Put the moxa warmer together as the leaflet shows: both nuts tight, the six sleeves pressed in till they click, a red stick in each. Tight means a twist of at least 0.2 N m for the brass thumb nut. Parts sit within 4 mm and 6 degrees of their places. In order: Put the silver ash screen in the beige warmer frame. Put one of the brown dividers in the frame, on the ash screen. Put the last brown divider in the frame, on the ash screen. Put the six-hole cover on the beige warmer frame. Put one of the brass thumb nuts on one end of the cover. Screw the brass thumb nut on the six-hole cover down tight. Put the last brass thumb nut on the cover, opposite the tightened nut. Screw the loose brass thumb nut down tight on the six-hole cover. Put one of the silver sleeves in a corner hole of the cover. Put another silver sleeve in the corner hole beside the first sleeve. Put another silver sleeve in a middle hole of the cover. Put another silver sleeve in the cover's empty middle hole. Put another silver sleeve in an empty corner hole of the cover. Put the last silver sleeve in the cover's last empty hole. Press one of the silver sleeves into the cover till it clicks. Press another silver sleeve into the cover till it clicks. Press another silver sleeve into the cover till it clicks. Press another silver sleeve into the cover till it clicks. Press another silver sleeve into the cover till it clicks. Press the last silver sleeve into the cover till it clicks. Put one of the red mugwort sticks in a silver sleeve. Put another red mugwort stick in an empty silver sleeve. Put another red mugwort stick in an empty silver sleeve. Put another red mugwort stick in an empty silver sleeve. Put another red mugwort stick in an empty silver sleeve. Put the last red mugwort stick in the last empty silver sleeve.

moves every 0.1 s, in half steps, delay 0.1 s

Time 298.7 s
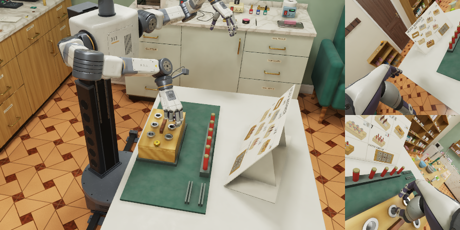C536 R506705517499600500549501413028t515525624i523568626m506569625r490540566l478539559e428629495 L563656645500600500422500563096t515512623i521394624m504394625r487393622l472396602e522659722

R550502433498462499500
R551504431501462498500
R554504428501462498500e488514492
R555504421499462497500e498514496
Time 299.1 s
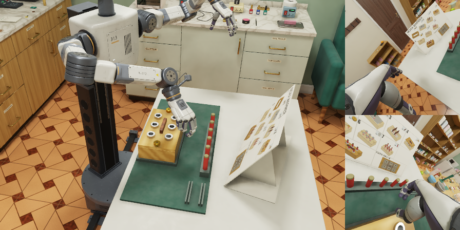C536 R517705502499600500571501430029t515525624i523568626m506569625r490540566l478539559e424632492 L563657645500600500422500562096t515512623i521394624m504394625r487393622l472396602e522659722

R557506423499464497500
R556508424501468498500
R551510431501474498500
R537516452498484499500
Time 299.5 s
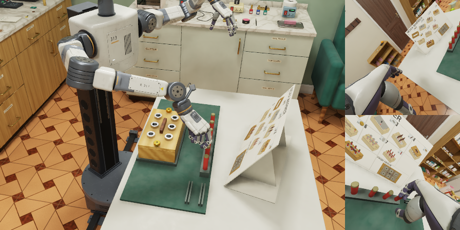C536 R529707486499600501586501450029t515525624i523569626m506569625r490540566l478539559e428638493 L563656645500600500422500562096t515512623i521394624m504394625r487393622l472396602e522659722

R520518475498492499500
R509514489499496497500
R506508494
R504504498500498500500
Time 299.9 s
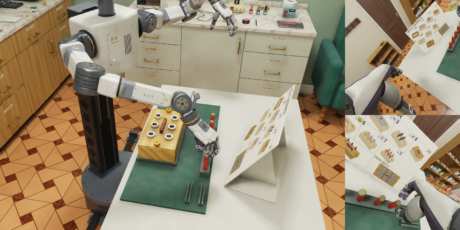C536 R533710480500600500589500455029t515525624i523569626m506569625r490540566l478539559e431641493 L563656645500600500422500562096t515512623i521394624m504394625r487393622l472396602e522659722

hold
hold
hold
R498512499
